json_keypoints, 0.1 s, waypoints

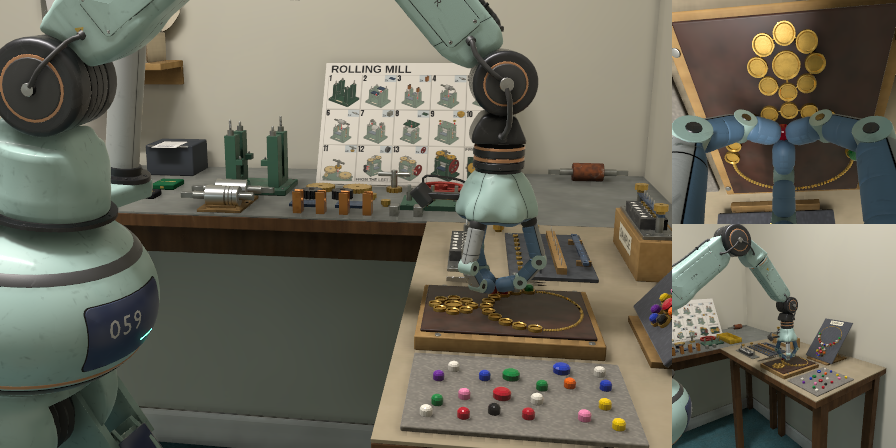R 495 136 42, 0 -1 -100, 36 93 -1, 6, tips 0 -12 132, 9 5 132, -9 5 132. Camera 682 -789 367, -38 89 -25, 92 39 -1
{"arm": {"points": [495.0, 136.4, 161.7, 490.1, 123.5, 41.8, 499.4, 147.7, 41.6], "thumb": [0.0, -11.6, 132.4], "index": [9.3, 5.1, 132.4], "middle": [-9.2, 5.2, 132.3]}}

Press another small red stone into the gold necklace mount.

{"arm": {"points": [491.2, 165.8, 157.6, 487.2, 156.3, 37.7, 494.4, 174.9, 37.6], "thumb": [0.0, -1.6, 125.4], "index": [-2.2, -2.4, 122.9], "middle": [2.3, -2.3, 122.8]}}
